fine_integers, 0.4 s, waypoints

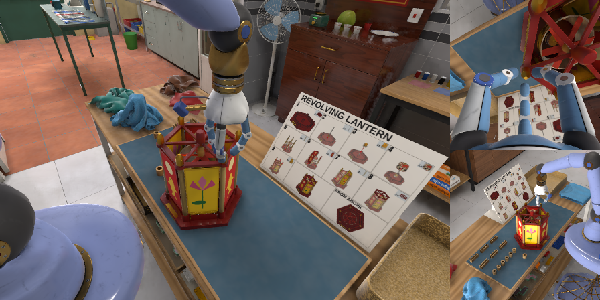R 452 20 1063, -1 -1 -100, 79 61 -2, 27, tips 0 -21 147, 19 11 147, -18 10 147. Base. Camera 186 -304 1396, 50 61 -62, 79 -61 4
45228,1959,106343,-13788,-28157,247,2680,0,-2138,14665,1907,1081,14654,-1827,1014,14663,0,0,0

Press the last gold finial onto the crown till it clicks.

41246,1799,110954,-13783,-28139,256,6510,0,-4136,14657,3540,2007,14647,-3566,2065,14651,1,0,0
